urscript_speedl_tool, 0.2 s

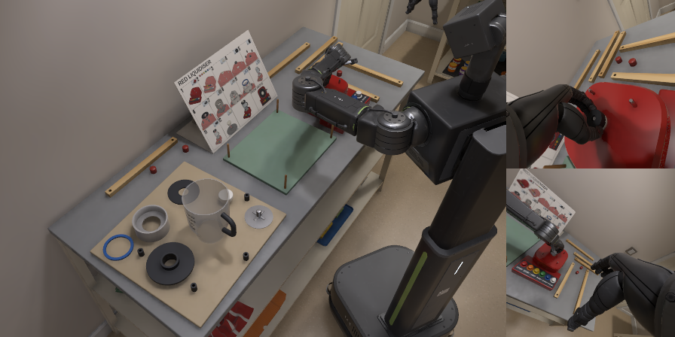R 542 765 1361, 0 100 0, -69 0 72, 81, tips 13 -10 103, 18 89 104, 3 90 105, -11 90 102, -24 88 86. L 261 1090 1449, 0 100 0, 38 0 -93, 25, tips 13 -21 104, 20 -59 105, 5 -58 105, -8 -34 55, -18 -33 49. Base. Camera 2051, -1 74 67, 100 1 0

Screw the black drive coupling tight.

speedl(in_tool([0.000, 0.000, 0.000, 0.00, 0.00, 0.00]), a=5) # right
rq_move(0) # right
set_thumb([0.000, 0.000, 0.000]) # right
set_index([0.000, 0.000, 0.000]) # right
set_middle([0.000, 0.000, 0.000]) # right
set_ring([0.000, 0.000, 0.000]) # right
set_little([0.000, 0.000, 0.000]) # right
speedl(in_tool([0.003, 0.001, -0.002, -0.01, -0.01, 1.70]), a=5) # left
rq_move(228) # left
set_thumb([0.007, -0.037, -0.019]) # left
set_index([-0.006, 0.015, -0.008]) # left
set_middle([-0.005, 0.012, -0.007]) # left
set_ring([0.000, 0.000, -0.007]) # left
set_little([0.005, 0.000, -0.001]) # left
set_base([0.000, 0.000, 0.00])
